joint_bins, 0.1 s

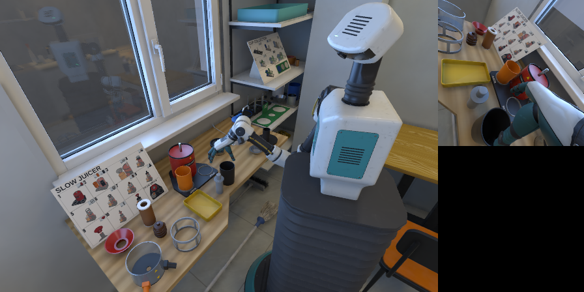R joints 11 1 115 14 -89 -16, 468 -198 156, 1 0 -100, 93 36 1, 96, tips 15 -12 123, 24 105 124, 7 106 126, -10 40 66, -21 39 59. Torso joints 399. Base. Camera 146 667 884, 30 -77 -57, -94 -33 -5

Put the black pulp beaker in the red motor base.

124 129 130 128 130 130 255 128 128 128 128 128 128 128 128 128 128 128 128 128 128 128 128 128 128 128
